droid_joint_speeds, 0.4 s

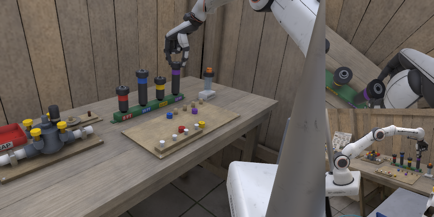R joints -19 54 45 10 61 -64, 802 362 972, 1 1 -100, 57 82 1, 34, tips 21 27 177, 21 101 178, 9 63 99, -14 59 87, -30 57 79. Torso joints 489. Base. Camera -270 280 1218, 90 12 -41, 13 -99 1

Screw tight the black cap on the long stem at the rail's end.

[0.00, 0.00, 0.00, 0.00, 0.00, 0.00, 0.83, -0.067, 0.025, -0.001, 0.063, -0.024, -0.001, 0.000, 0.000, 0.000, 0.000, 0.000, 0.003, 0.000, 0.000, 0.000, 0.000, 0.000, 0.000, 0.000]
